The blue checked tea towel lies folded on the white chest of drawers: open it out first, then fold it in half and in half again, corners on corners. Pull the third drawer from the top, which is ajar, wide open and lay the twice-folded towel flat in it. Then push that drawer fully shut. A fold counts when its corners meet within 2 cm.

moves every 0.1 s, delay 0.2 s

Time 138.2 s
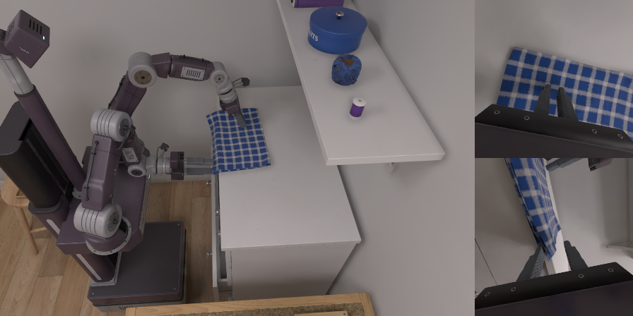C550 R474746440599511506511401500043e403676424 L502743494534594504513500401016e418664477

R507500500 L499505503
R505500500 L499504503
L499502503
R501499499 L499500504
R501499499 L500500503
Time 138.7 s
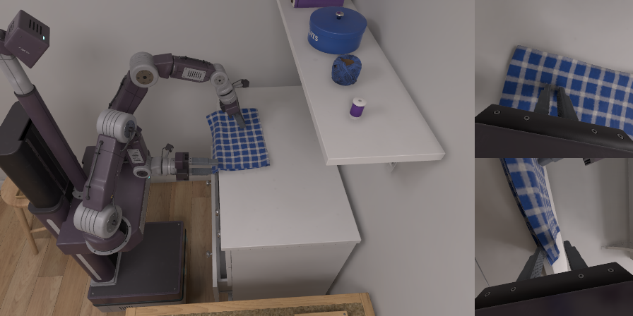C550 R478746441599509506509400500043e406677425 L501746497534594504513500401016e419665478

L500500502
hold
hold
hold
hold
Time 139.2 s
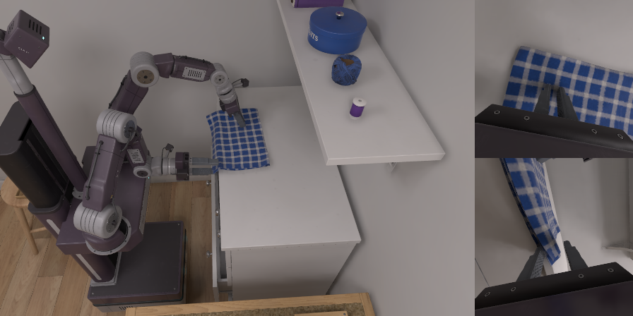C550 R478746441599510507509400500044e406677424 L501747498534594504513500401016e419665479

hold
L500499500
L500500501
L499500502
L499500503
L499500503
L500500503
hold
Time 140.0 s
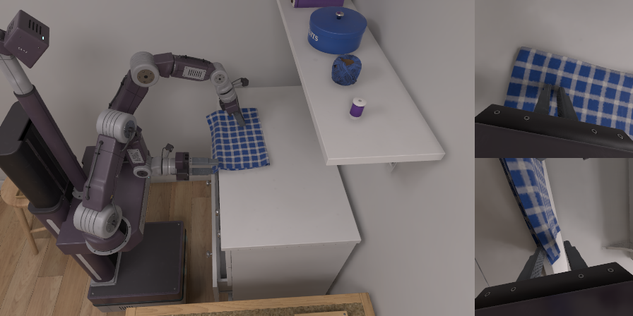C550 R478746441599510507509400500044e406677424 L501747500534594504513500401016e419665480

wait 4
L500500501
L501500502
L501500503
L502500504
L502500504
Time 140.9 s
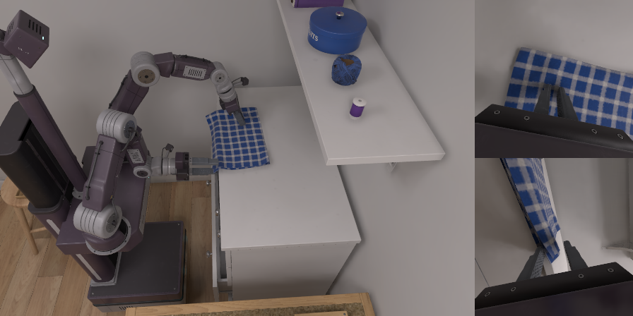C550 R478746441599509507509400500044e406677424 L501747501534594504513500401016e419666480

L502500503
hold
hold
hold
hold
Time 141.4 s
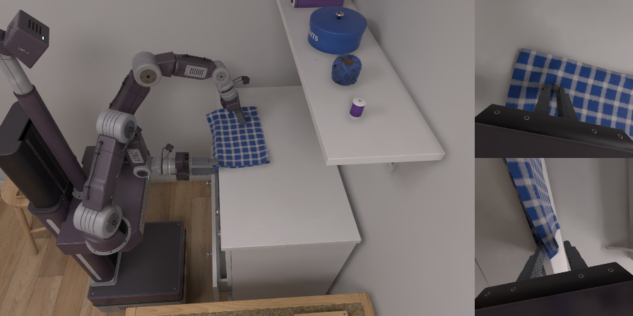C550 R478746441599509507509400500044e406677424 L502747503534594504513500401016e420666481

R499500499 L500496500
R497500499 L499491500
R493501499 L496485500
R489502499500500502500 L493480500
R486503500500500505500 L487477500
R484504501499500507500 L483476501
R481506502499500509500 L482479501
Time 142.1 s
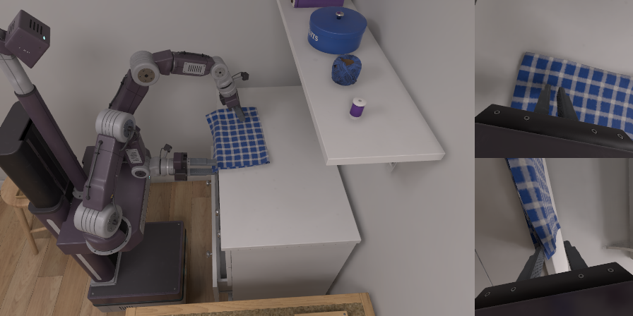C550 R475747441599510506510401501043e404677425 L501741503534594504513500401016e418665480

R479507505499501511500 L485483501
R482506506499501511500 L492490501
R486504506500500509500 L497496500
R493502503 L500499499
hold
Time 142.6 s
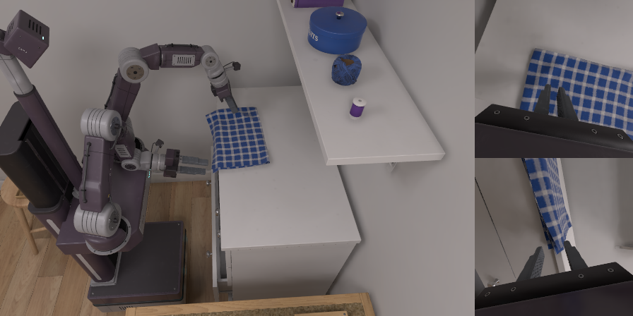C550 R466750443596527505527404502043e397671420 L493732504534594504513500401016e411661479

hold
R499499499
hold
L501499497
L505501487500502500500
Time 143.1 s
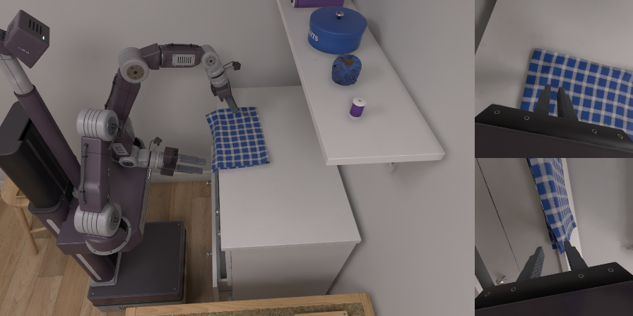C550 R464750444595531506531405502043e396670418 L494732504534594504513500401016e411661479

L511503474500505500500
L519505458500508499500
L525506445500511498500
L527507440500512498500
L527507440499511498500
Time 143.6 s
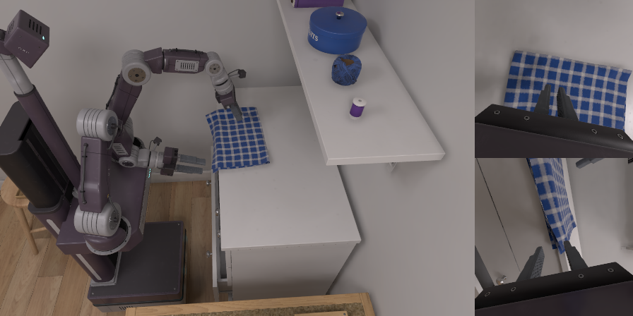C550 R464750444595531506531405502043e396670418 L501734488535594501502500400016e415663475

L526509443499510498500
L523512448499509499500
L519516458500506499500
L514518470
L509516482
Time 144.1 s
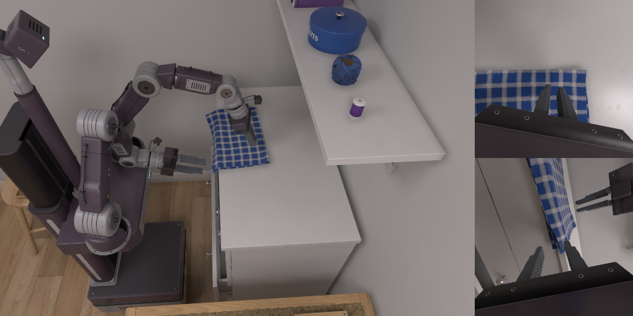C550 R464750444595531506531405502043e396670418 L513739462536593495487500401016e424668468

L504514491
L502511496
L503508497
L506505497
L510505497
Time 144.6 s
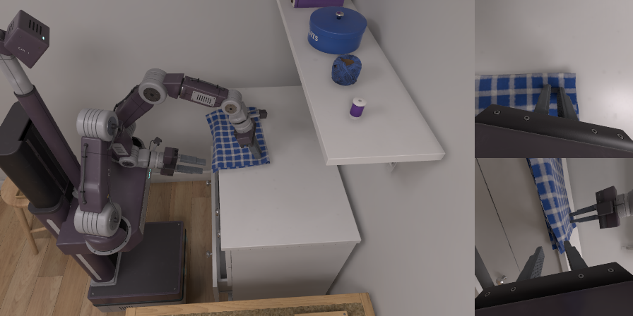C550 R464750444595531506531405502043e396670418 L517747455537593495486500401016e429672465

L512505497
L513505497
L510504498
L507502499500500500500
L503494499
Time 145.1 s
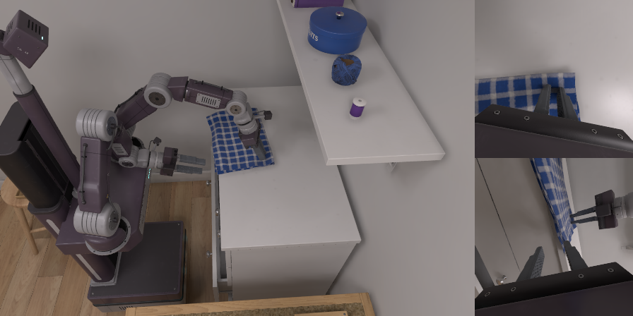C550 R464750444595530506530405502043e396670418 L521747454537593495485500401016e433675464

L498485499
L487475498
L476471495
L474475494
L478482495
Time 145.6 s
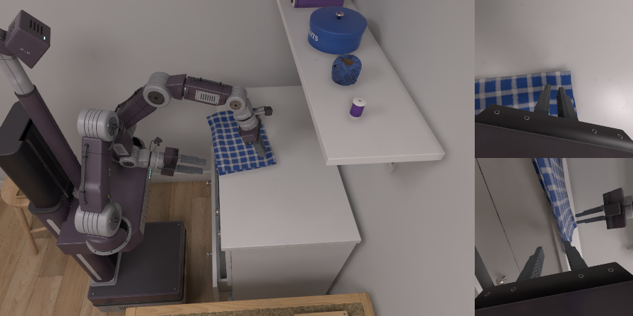C550 R464750444595531506531405502043e396670418 L519740453537593495485500401016e432674464

L487491497
hold
hold
L500499499
L499498500500500500540
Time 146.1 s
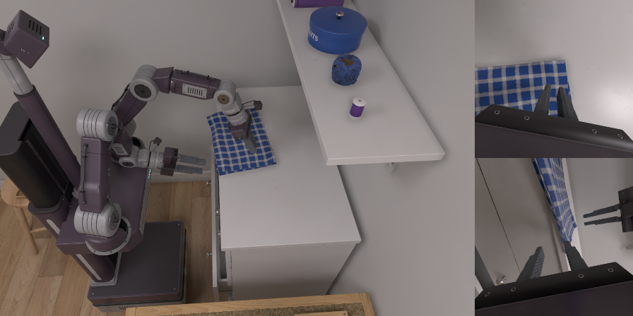C550 R464750444595531506531405502043e396670418 L512734451537593495485500401016e423668464

L494497506500498500540
L486496515500495500538
L475493528500491500500
L466490539500488500500
L460488546500486500500
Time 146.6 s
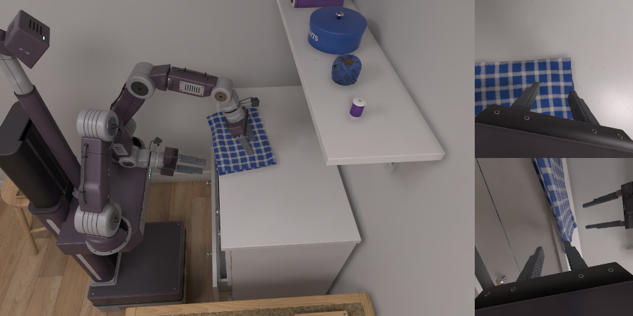C550 R464750444595531506531405502043e396670418 L508733456537593496490500400062e421666465

L457488549501485501500
L455491549501484501500
L453495547501484501500
L451502544501484501500
L449508541501484501500
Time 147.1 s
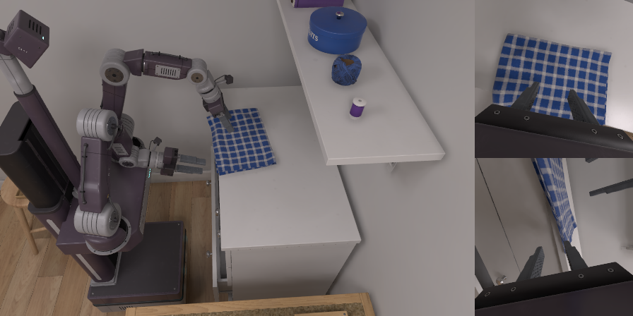C550 R464750444595531506531405502043e396670418 L487728481538592506517499401062e400657470

L447512540500484501500
L448514538500485501500
L454520533501487502500
L462529527501489503500
R501500499 L475542518500492504500
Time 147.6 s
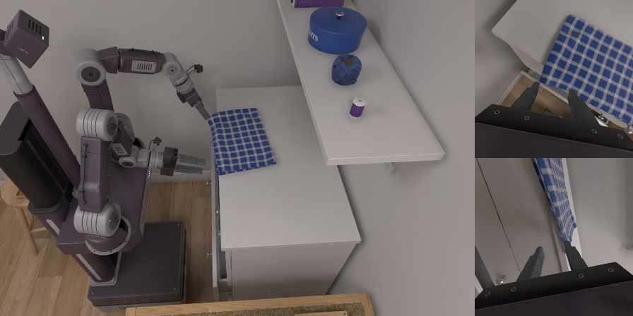C550 R464750444595531506530405502043e396670418 L460733502535592515543498410062e381655468

L486553509499495504500
L493560503498498505500
L496563500498499505500
L496564500498499504500
L496564499498499503500
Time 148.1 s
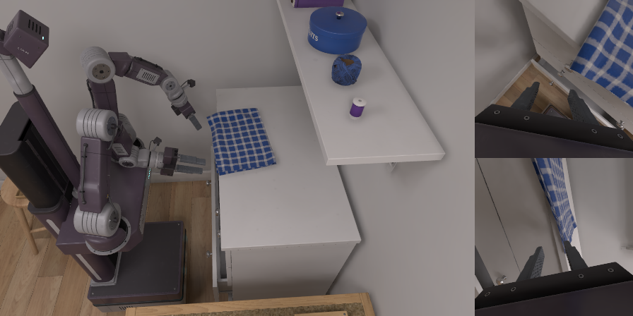C550 R464750444595531506531405502043e396670418 L450759509527595516552500414062e386655471

L497563499499500503500
L498563500499500503500
L498564500
L499564500
L500563499501500499500
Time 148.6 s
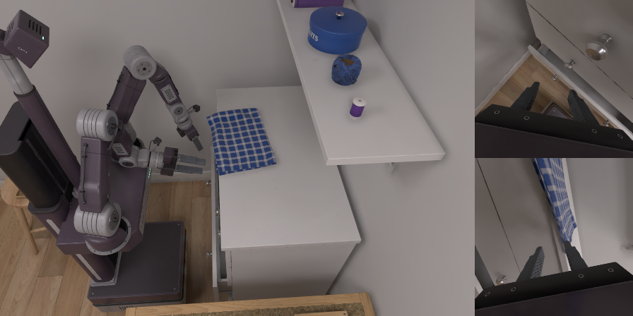C550 R464750444595531506531405502043e396670418 L449793509521597513553500415062e414665488

L501562499502500498500
L501561500502500497500
L503560500502501497500
L503559500502501496500
L504558499503501496500
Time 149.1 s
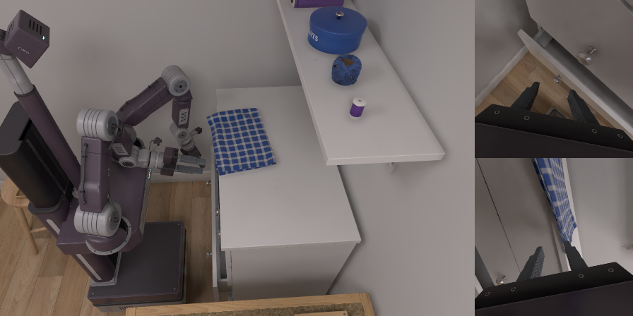C550 R464750444595531506531405502043e396670418 L449826510523596514553500415062e438694502

L504554499502503496500
L506549499502507497500
L508542499502512497500
L509535498501516497500
L509529498501518498500
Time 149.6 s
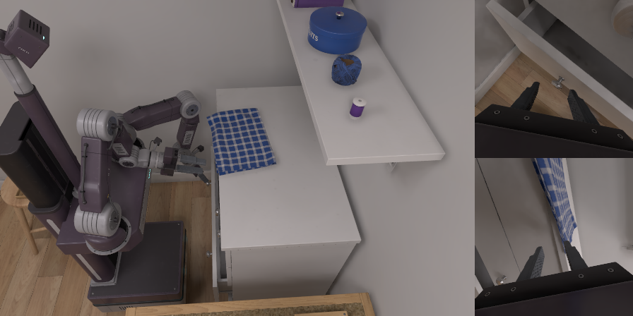C550 R464750444595531506531405502043e396670418 L452855510530594516546500411062e445727507

L509525499501518498500
L507519499500514499500
L504512499500509499500
hold
L500501499
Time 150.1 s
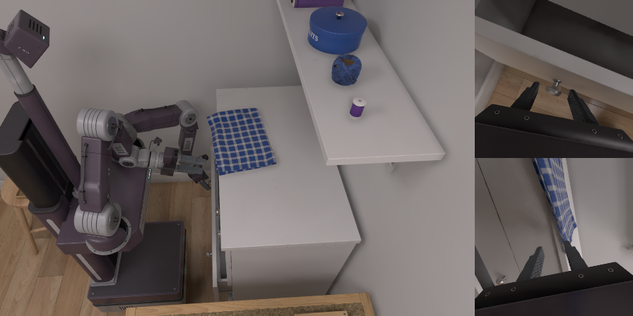C550 R464750444595531506531405502043e396670418 L456869509536593507519500402062e441742510

hold
hold
L500499500500500500460
L500499500500500500460
L500499500500500500460
hold
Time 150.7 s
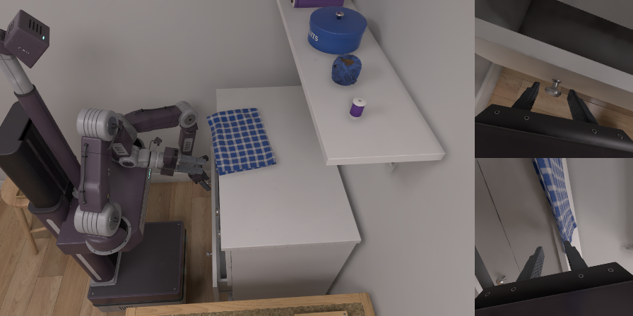C550 R464750444595531506531405502043e396670418 L456870509537593506517500402044e440744511

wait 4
L499499497
L493499497500500501500
L483499496500500502500
L466499495499499504500
L450499493499498506500
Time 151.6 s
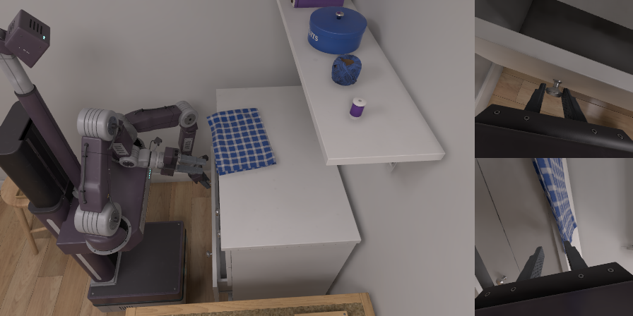C550 R465750444595531506531405502043e396670418 L455870509537593507517500402035e439744512

R497499499500500500500 L442499493499497507500
L441499493499496507500
L441499493498495508500
L441499493498495508500
R499499499 L441499493498495507500
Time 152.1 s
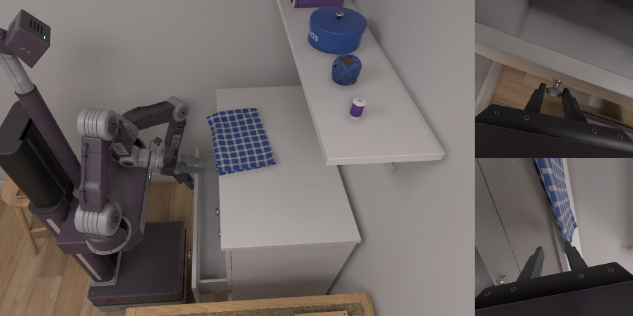C550 R464750444595531506531405502043e396669418 L432870508531595506518500402035e429746522

L441499493499495506500
L442500493499495506500
L445500493498495506500
L452500493498495506500
L461500494499495505500
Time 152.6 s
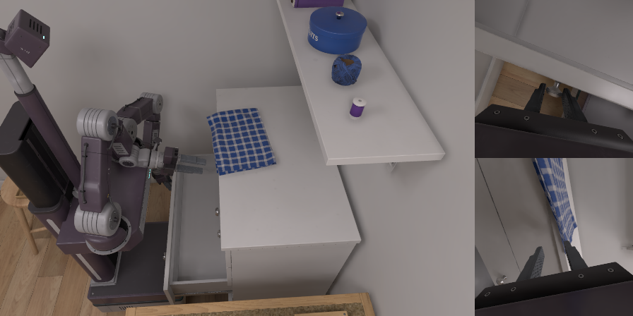C550 R464750444595531506531405502043e396669418 L404870506522597505521500402036e398750536

L471500495499495504500
L479500495499495503500
L485500495
L490500496499496502500
L494500496
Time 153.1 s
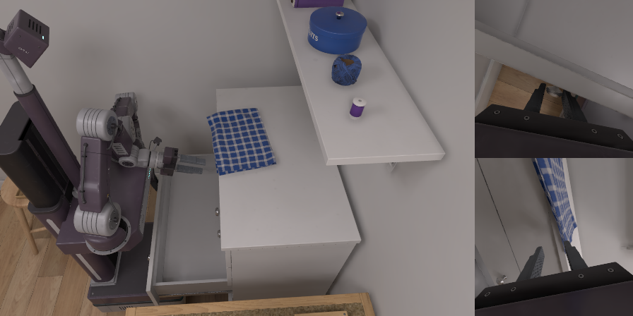C550 R464750444595531506531405502043e396669418 L388870505517598505524501403036e371749536

hold
hold
hold
R500499499500500500472 L497500496499497501540
L497500496499497501540
L498500496499497501540
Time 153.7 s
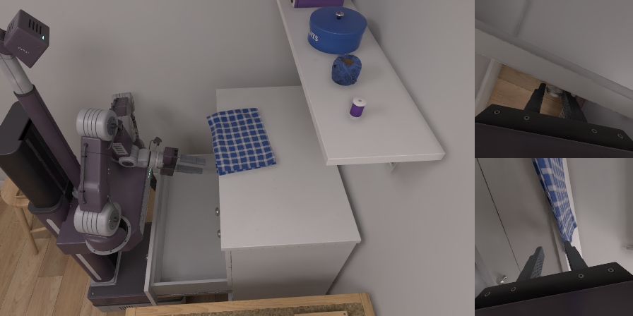C550 R464750444595531506531405502043e396669418 L387870505516599505525501403036e368749536

L499499499500498501540
R501500499 L500499500500499501514
hold
hold
hold
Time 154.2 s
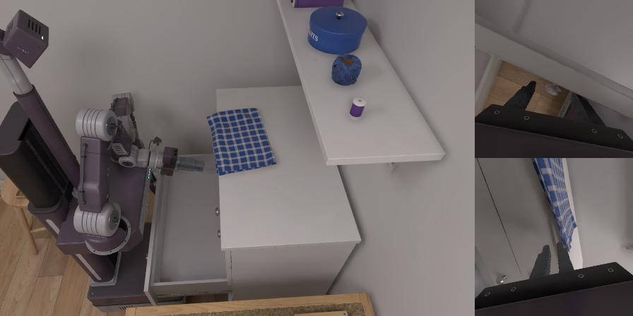C550 R464750444595531506531405502015e396669418 L386870505515599504527500404076e367750536

R502498499500499503500 L499496499500500501500
R504493499501498509500 L497490500499499502500
R506487497501497516500 L496479502499499504500
R508481496502496523500 L494466503500499506500
R509478496502495526500 L494458505501500507500
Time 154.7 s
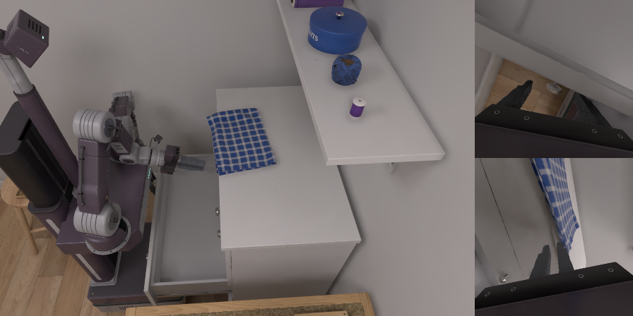C550 R465748444592539507539408502015e396666413 L385867505513599504528500404090e368748536

R508478497502495525500 L495456507502502507500
R508481499503496523500 L498456509501503506500
R512487502506500523500 L505454513498503505500
R517493503509505523500 L513454515495502503500
R521499504511509523500 L528459514494501502500
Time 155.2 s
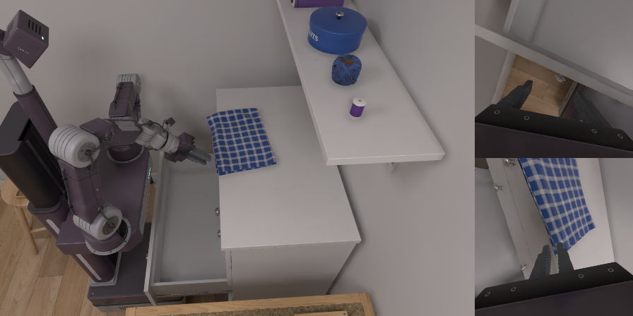C550 R469738442566574516574433501015e395656386 L383845509502600505525504403090e379727541

R521503504512512523500 L542467511
R522504505513513523500 L553473508500500500500
R522503506514513523500 L559476505504500498500
R521503506513512522500 L559473503505501496500
R519505505511511519500 L556467501504501495500
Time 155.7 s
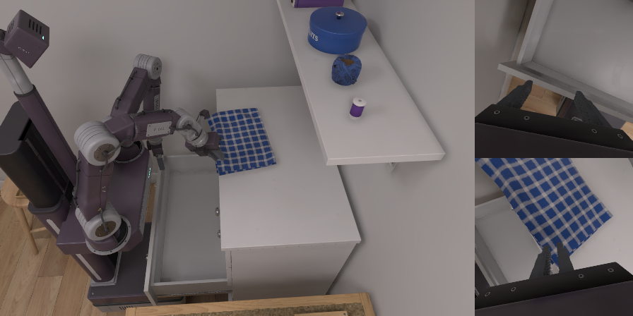C550 R481738445534591524592472474015e407659390 L403826515499600500524500403090e406698531

R514510503508508513500 L552460499503500494500
R509516502505504506500 L549454498503500493500
R505517501 L545449497504501492500
R501514500 L541446497505502492500
R498510499500500500500 L534443496505503492500
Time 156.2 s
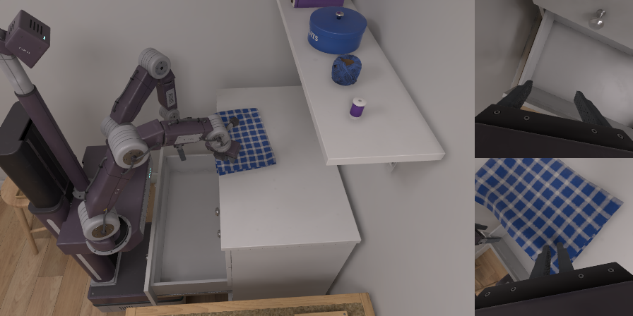C550 R489744447515593534591500459015e423666394 L431807515508599508524506403090e420678506

R497507500 L528441495504504493500
R493505501 L522445493501501493500
R489506502 L517453493497496493500
R486506504 L511465494490488493500
R485506504 L507476495485481493500
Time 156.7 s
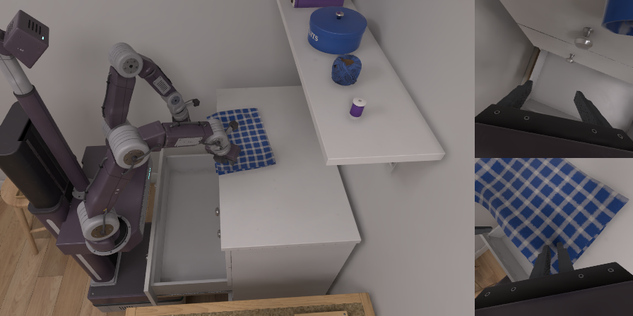C550 R488747447516592535591500459016e424667395 L445778513521597513522508403090e404660484

R487506504 L506482496482476493500
R489505503 L505484496481475493500
R492500501 L504485496480474493500
R495495500 L504485497480474493500
R497486500499499499500 L504484497480475493500
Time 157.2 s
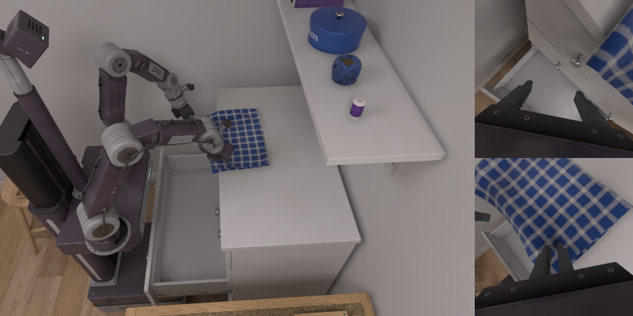C550 R483747449516593534591499459016e420665394 L449766510531595495556478421090e395657481

R496479499498498497500 L503484497481475493500
R491483496496493491500 L502484497481474493500
R487490494493489484500 L503484497481475493500
R484495493491486480500 L504484497481477492500
R483496494490485478500 L506486497482481489500
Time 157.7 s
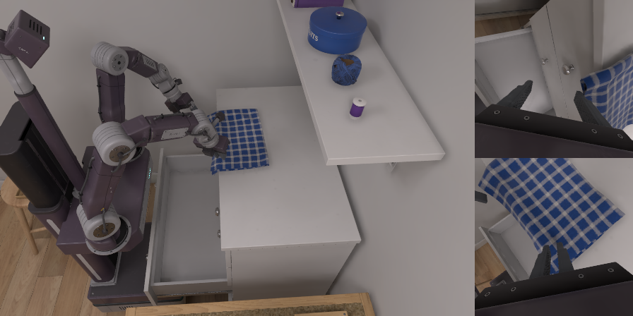C550 R480740449522592531593489466015e415662393 L451758509549585482579448468090e392657482

R483497494489485478500 L509489496485489484500
R483498493489485478500 L512491496489497479500
R483500493489489478500 L513493497493503475500
R481504495490493478500 L513494497495506474500
R481508497492498479500 L510495498497505480500
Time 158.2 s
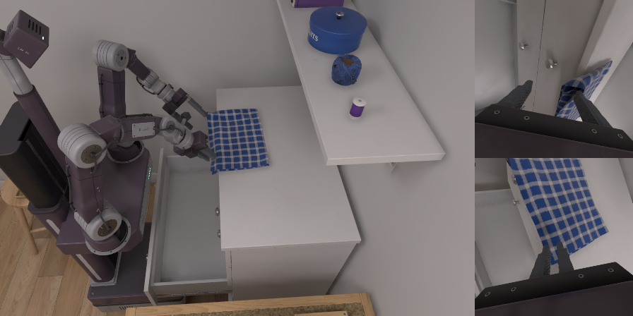C550 R471739445551583524586449496015e399657386 L455752507574561472564424503090e391658488

R483511497494503479500 L506496499499503487500
R486514496496506478500 L504498498500502492500
R490520497497507476500
R494522499498507477500
R496519500499505481500 L500499499
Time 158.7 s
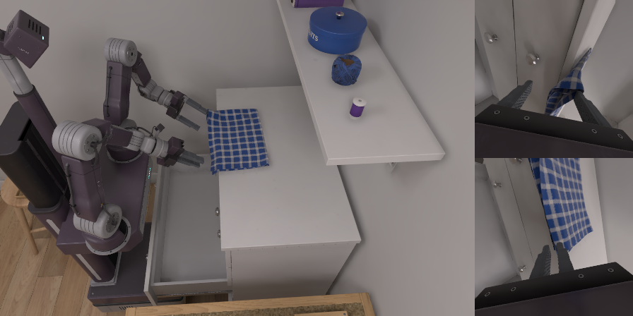C550 R461745443580559512559419504015e394657391 L459750507586538465541409502090e394666506

R498513499500503487500
hold
hold
hold
R500500499500500500500
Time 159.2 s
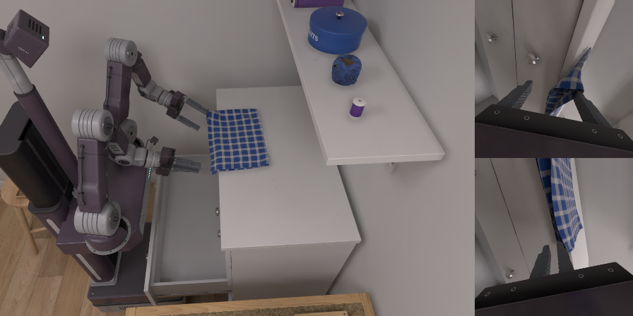C550 R460752444592538506537407503015e394668416 L459750507586538465541409502090e394666506

hold
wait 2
R501500499
hold
R501500499 L501500499
hold
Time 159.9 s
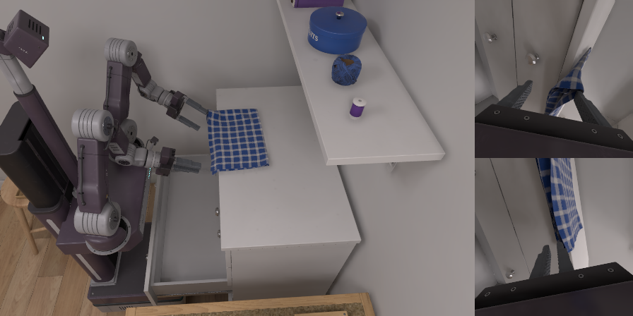C550 R460752444592538506538407503015e394668416 L459750507586538465541409502090e394666506

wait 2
R503499498500501499540 L496499498500500499507
R507498498500501499540 L492498497500500498500
R511498498500501499536 L488497497500500497500
R512497497500501498500 L487496496500500497500
R512497498 L492496497501499496500
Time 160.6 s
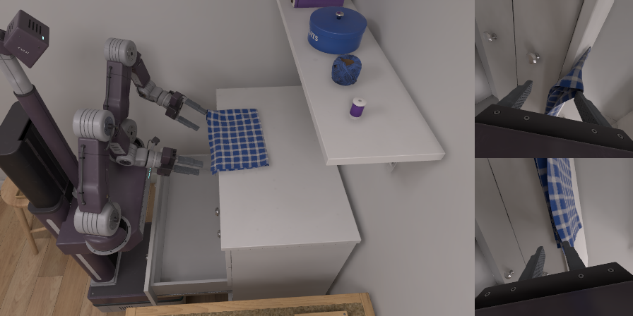C550 R461752443593537505537407503054e395668416 L458750506586536465540408502097e393666506

R510497499500500498500 L497497497501499497500
L499498498
L500498499500500499500
R500500499 L500499499
hold
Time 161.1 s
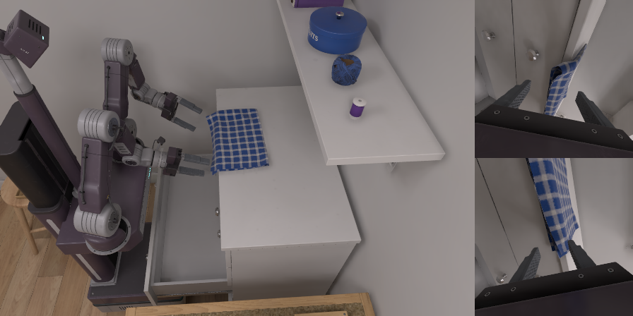C550 R467751443594534504534406502060e398669417 L454749505589532466535406502097e390667508

hold
hold
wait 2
R504500499 L507500499500500500489
R507500500500501499500 L515501498500499499500
R510500500500501498500 L523502497501499498500
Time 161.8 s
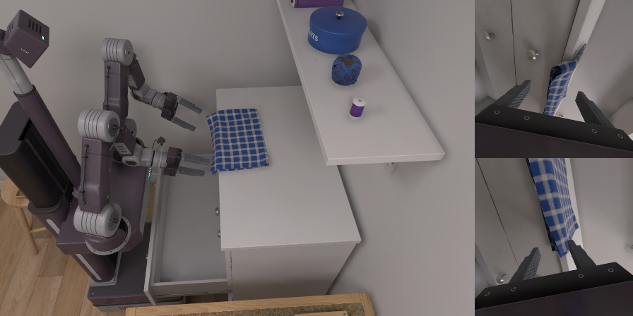C550 R467751443594534504534406502060e398669417 L454748505589531466534406502097e390667508

R512500500500501498500 L526502498501499498500
R514500500500501498500 L526502499501499498500
R515499500 L525501499
R515499501 L523500500
R515500500 L522499501
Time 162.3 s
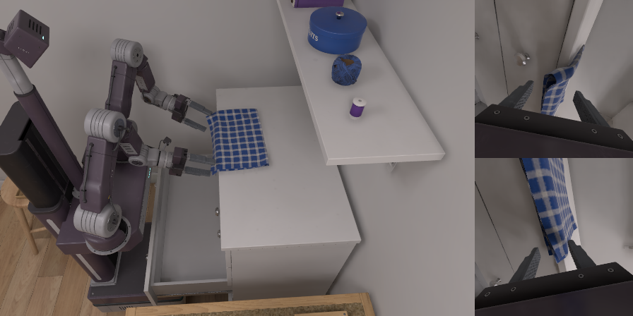C550 R473751443595531502531405502060e401671419 L466750505590529468531405502086e398669509

R514499500 L521498501
R513498500 L519497501
R508496500 L512493500
R503493499 L504489500
R499491499 L499488500
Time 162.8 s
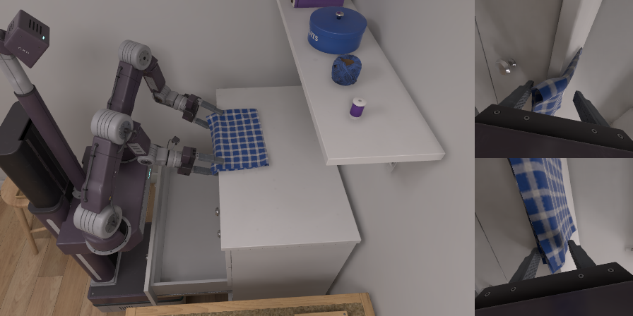C550 R480751444595531502531405502060e406671418 L477749505590529468531405502086e405670507

R497492499 L496489499
R494494499 L493492498
R492495499 L492494499
R492496499 L492496499
R495497499 L493497498
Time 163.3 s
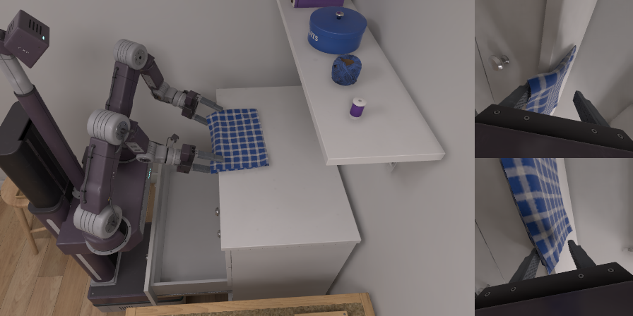C550 R479747444595531503531405502060e405669415 L476744505590529468531405502086e402667504

R497498499
hold
L500499499
hold
hold
hold
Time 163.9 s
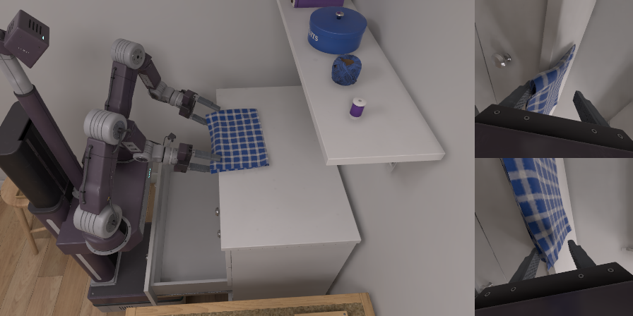C550 R477746444595531502531405502060e403668415 L474744505590529468531405502086e400666503

R500500499500500500460 L500499500500500500460
R500500499500500500460 L500499500500500500460
R500499499500500500460 L500499499500500500460
R500499499500500500460 L500500499500500500460
R500499499500500500478 L500500499500500500460
R500500499 L500499499500500500460
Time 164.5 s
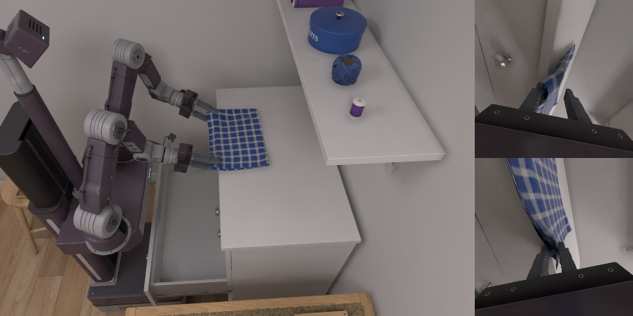C550 R477746444595531502531405502013e403668415 L474743505590529468531405502046e400666503

L500499499500500500493
hold
hold
hold
L500499499500500500490
